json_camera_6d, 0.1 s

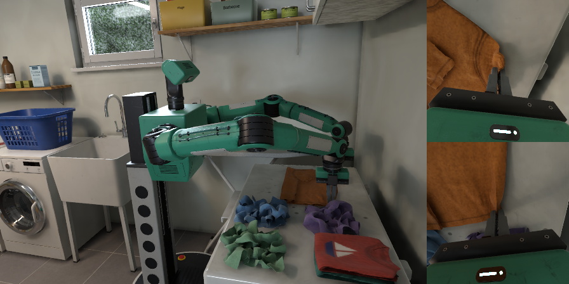R 446 217 1106, 7 96 26, 95 2 -30, 3. L 574 146 1336, 6 96 27, 96 2 -29, 3. Base. Camera 551, -6 -96 -26
{"right": {"position": [0.446, 0.217, 1.106], "rotation": [0.295, -0.272, 0.916, 0.953, 0.016, -0.302], "gripper": 0.003}, "left": {"position": [0.574, 0.146, 1.336], "rotation": [0.289, -0.279, 0.916, 0.955, 0.024, -0.294], "gripper": 0.003}, "base": [0.000, 0.000, 0.000]}

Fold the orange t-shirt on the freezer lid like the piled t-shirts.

{"right": {"position": [0.444, 0.216, 1.106], "rotation": [0.287, -0.272, 0.919, 0.954, -0.004, -0.299], "gripper": 0.000}, "left": {"position": [0.570, 0.139, 1.336], "rotation": [0.290, -0.271, 0.918, 0.955, 0.011, -0.298], "gripper": 0.000}, "base": [0.000, 0.000, 0.000]}
